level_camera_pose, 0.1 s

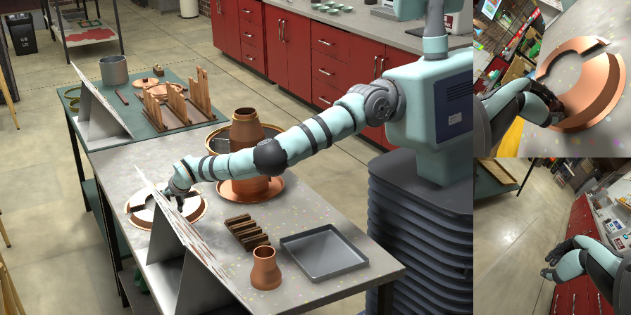R 622 849 2133, 0 100 0, -26 0 97, 14, tips 12 26 104, 18 53 106, 4 53 105. L -253 897 1498, 1 100 2, 79 1 -62, 19, tips 13 -24 104, 18 -57 105, 3 -55 105. Base. Camera 1687, -3 44 90, 100 7 0
R655712783500600500474500597014t500500500i500500500m500500500 L437724624501600502579501438019t500500500i500500500m500500500 B500500500

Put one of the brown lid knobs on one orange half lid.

Rt500501500 L437725624501600502578501438022t499501500i500498500m500498500
